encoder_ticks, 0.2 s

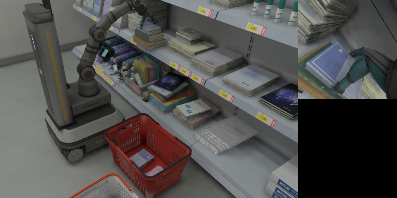R joints 8 16 7 51 -3 74 -2, 551 -14 738, 3 -3 -100, 100 -1 3, 81, tips 14 -20 99, 17 94 102, 4 94 103. Torso joints 9. Base. Camera -516 -1532 1378, 48 68 -56, 82 -58 0
2138,2236,2129,2625,2019,2889,2025,81,14,-20,99,17,94,102,4,94,103,9,0,0,2048

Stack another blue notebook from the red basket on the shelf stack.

2138,2236,2129,2637,2019,2879,2025,81,13,-17,100,17,93,102,4,93,103,9,0,0,2048
